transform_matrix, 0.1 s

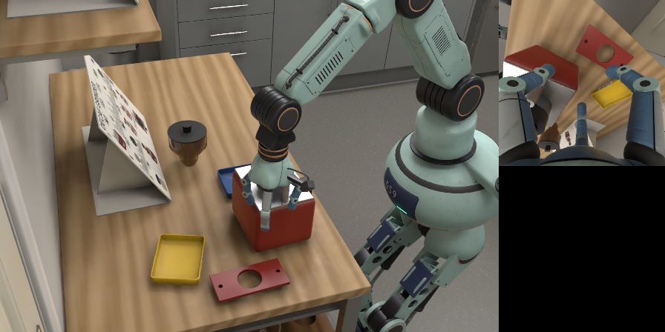R 490 104 173, 1 0 -100, 100 -3 1, 85, tips 0 -53 146, 42 24 147, -42 24 146. Base. Camera 895 928 1002, -31 -73 -61, -92 38 2
matrix: 0.034 0.999 0.011 0.490 0.999 -0.034 -0.001 0.104 0.000 0.011 -1.000 0.173; gripper: 0.085; thumb: 0.000 -0.053 0.146; index: 0.042 0.024 0.147; middle: -0.042 0.024 0.146
base: 0.000 0.000 0.000

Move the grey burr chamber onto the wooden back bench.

matrix: 0.029 1.000 0.002 0.462 1.000 -0.029 -0.005 0.067 -0.005 0.002 -1.000 0.217; gripper: 0.094; thumb: 0.000 -0.055 0.146; index: 0.048 0.028 0.147; middle: -0.048 0.028 0.146
